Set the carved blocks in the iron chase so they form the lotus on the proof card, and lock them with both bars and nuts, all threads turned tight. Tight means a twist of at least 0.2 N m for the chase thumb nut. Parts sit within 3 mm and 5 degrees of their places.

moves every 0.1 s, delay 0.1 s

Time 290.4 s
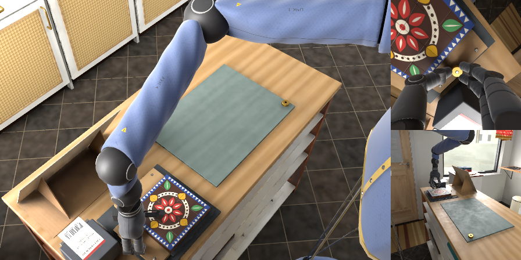C552 R462784373501600496499496400015t500480676i515517678m485518679e511663466

Rt500497500m500503500
Ri500503500m500503500
Rt500501500i500502500m500502500
Rt500501500
Rt500499500i500502500m500502499
hold
Rt500498501m500501500
hold
R500493498502501501500
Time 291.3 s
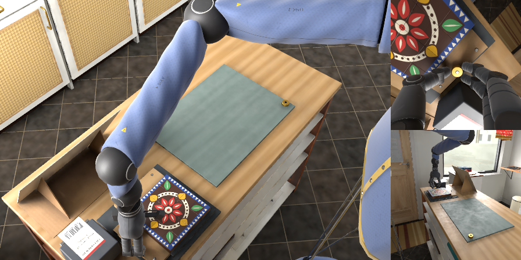C552 R462784374501600496498496400024t500477676i515523678m485523678e511663466

R500484497504501501500e494484490
R503476499504500500500e492468491
R507472504502498500500t500499500i500501501e496468501
R515477514501494500500t500494500i500506501m500505500e503477517
R525489527500489499500e509488530
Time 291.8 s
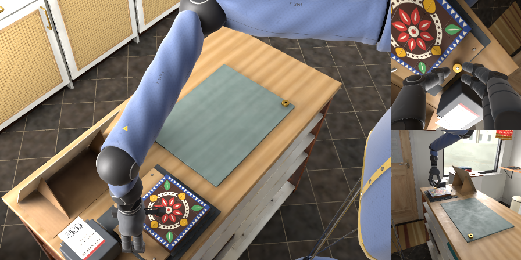C552 R463777374500600500498500400025t500476677i515523678m485524678e509652465

R534498536500485499500i500504500e513494541
R538499542500483500500e517493546
R543501544500482499500e520494548
R541497544500483499500e522491547
R542500544501482499500e524495545
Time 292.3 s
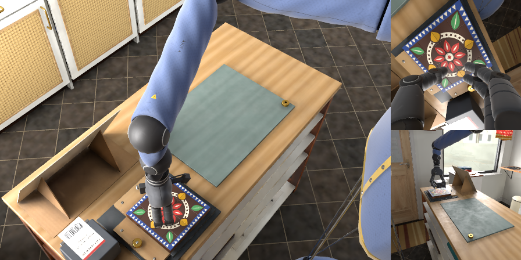C552 R479773392499600500522500403036t500470677i515528678m485528678e516646487

R542499544501482499500e527492546
R542500544500482499500e529492545
R542501544500482499500
R542499545501482499500
R541497545501482499500
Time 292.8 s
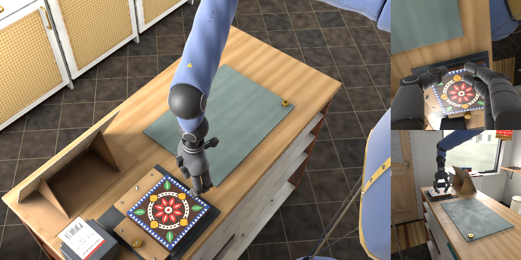C552 R501773416499600500553500415036t500470677i515528678m485528678e531642512

R542500543501483499500e539493542
R542500543500483499500e542493541
R541499544500482500500e547494542
R542500544501482499500e551497542
R541496545501482499500e555495541
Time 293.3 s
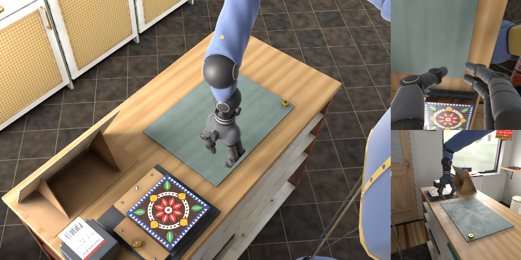C552 R526774443499600500580500440036t500470677i515528678m485528678e553638535

R541498544501482499500e559495538
R542502544501482500500e564498537
R542500545501482500500e570498535
R542499544500483500500e574499532
R541499543500483500500e576499528
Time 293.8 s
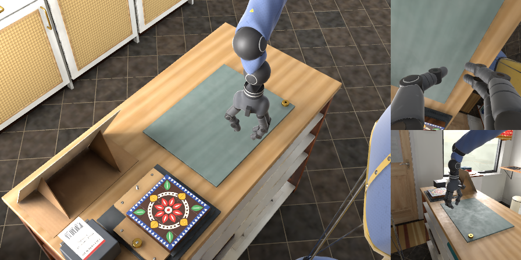C552 R546773465500600500595500468036t500470677i515528678m485528678e585636555

R540498541501483500500
R538497540501484500500
R537498540501484499500
R538500540501484499500
R536499538501485500500
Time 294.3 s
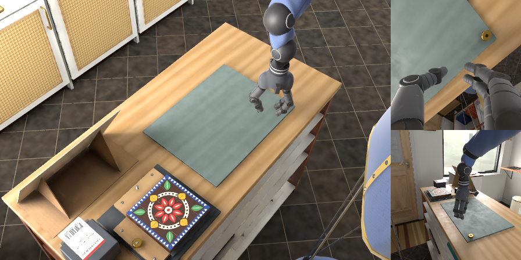C552 R567773489499600500600501499036t500470677i515528678m485528678e627636567

R534500536500485500500e579511498
R531503532500487499500e572515494
R522509522501491499500e547515494
R511514512501495500500
R506515506501497500500
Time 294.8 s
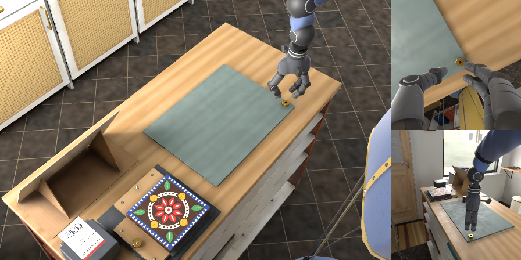C552 R585774508500600499597501525036t500470677i515528678m485528678e663641566

R503507502
hold
hold
hold
hold
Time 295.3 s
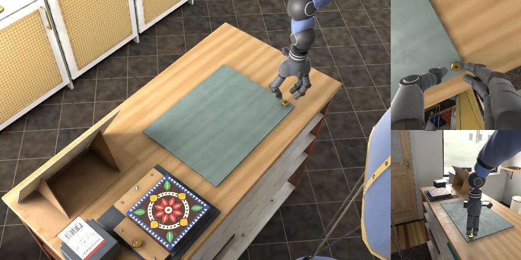C552 R587779510500600500596500528036t500470677i515528678m485528678e665642566

hold
hold
R500499498
hold
hold
hold
